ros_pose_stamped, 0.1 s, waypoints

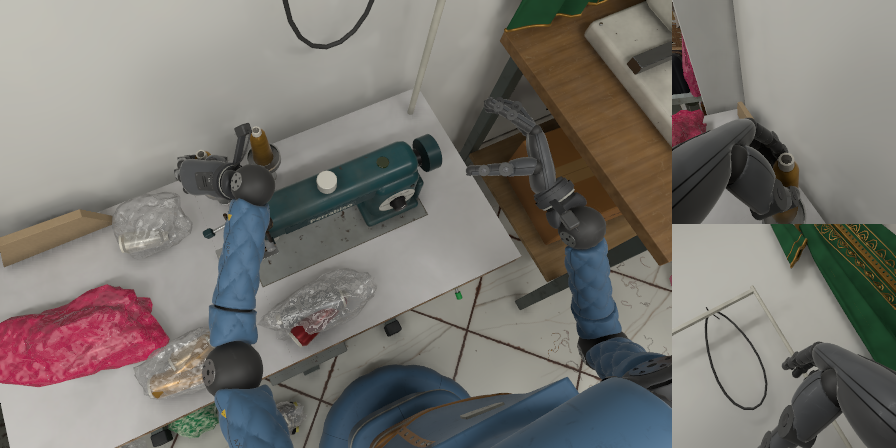R 531 -252 1113, 69 72 -11, 69 -59 43, 96, tips 17 -11 123, 29 105 124, 6 105 125, -18 104 121. L 775 197 956, 60 -17 -78, -27 -96 0, 28, tips 17 -24 123, 25 -68 124, 6 -70 124, -13 -42 57. Camera 260 156 1826, 31 -15 -94, -42 -91 1
right_pose: {position: {x: 0.5307, y: -0.2521, z: 1.1133}, orientation: {x: -0.603, y: -0.437, z: -0.657, w: 0.122}}
right_gripper: {position: 0.0960}
right_thumb: {thumb_x: 0.0170, thumb_y: -0.0108, thumb_z: 0.1225}
right_index: {index_x: 0.0289, index_y: 0.1046, index_z: 0.1240}
right_middle: {middle_x: 0.0056, middle_y: 0.1053, middle_z: 0.1246}
right_ring: {ring_x: -0.0177, ring_y: 0.1037, ring_z: 0.1212}
left_pose: {position: {x: 0.7754, y: 0.1974, z: 0.9560}, orientation: {x: 0.934, y: -0.131, z: 0.329, w: 0.045}}
left_gripper: {position: 0.0283}
left_thumb: {thumb_x: 0.0168, thumb_y: -0.0244, thumb_z: 0.1233}
left_index: {index_x: 0.0255, index_y: -0.0685, index_z: 0.1241}
left_middle: {middle_x: 0.0056, middle_y: -0.0698, middle_z: 0.1243}
left_ring: {ring_x: -0.0135, ring_y: -0.0423, ring_z: 0.0568}

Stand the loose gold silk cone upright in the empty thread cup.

right_pose: {position: {x: 0.5303, y: -0.2520, z: 1.1131}, orientation: {x: -0.602, y: -0.437, z: -0.657, w: 0.121}}
right_gripper: {position: 0.0873}
right_thumb: {thumb_x: 0.0170, thumb_y: -0.0088, thumb_z: 0.1235}
right_index: {index_x: 0.0289, index_y: 0.1016, index_z: 0.1250}
right_middle: {middle_x: 0.0056, middle_y: 0.1013, middle_z: 0.1246}
right_ring: {ring_x: -0.0170, ring_y: 0.1008, ring_z: 0.1211}
left_pose: {position: {x: 0.7759, y: 0.1971, z: 0.9414}, orientation: {x: 0.934, y: -0.133, z: 0.329, w: 0.045}}
left_gripper: {position: 0.0140}
left_thumb: {thumb_x: 0.0181, thumb_y: -0.0388, thumb_z: 0.1196}
left_index: {index_x: 0.0250, index_y: -0.0626, index_z: 0.1229}
left_middle: {middle_x: 0.0056, middle_y: -0.0628, middle_z: 0.1223}
left_ring: {ring_x: -0.0133, ring_y: -0.0414, ring_z: 0.0574}
